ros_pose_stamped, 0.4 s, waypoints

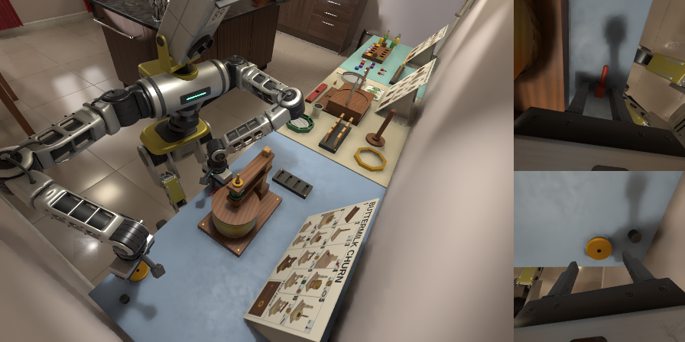R 380 -403 845, -18 -10 -98, 47 -89 0, 80. L 272 -35 794, 0 0 -100, -99 -14 0, 38. Base. Camera 749 -394 1581, -42 52 -74, 68 72 12
right_pose: {position: {x: 0.3803, y: -0.4027, z: 0.8454}, orientation: {x: 0.966, y: 0.238, z: -0.100, w: 0.026}}
right_gripper: {position: 0.0801}
left_pose: {position: {x: 0.2720, y: -0.0347, z: 0.7943}, orientation: {x: 0.755, y: -0.655, z: 0.000, w: 0.001}}
left_gripper: {position: 0.0380}
base: {forward: 0.0000, left: 0.0000, turn_left: 0.000}

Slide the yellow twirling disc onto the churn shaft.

right_pose: {position: {x: 0.3800, y: -0.4029, z: 0.8452}, orientation: {x: 0.966, y: 0.238, z: -0.100, w: 0.026}}
left_pose: {position: {x: 0.2717, y: -0.0347, z: 0.7950}, orientation: {x: 0.755, y: -0.655, z: -0.001, w: 0.000}}
left_gripper: {position: 0.0000}
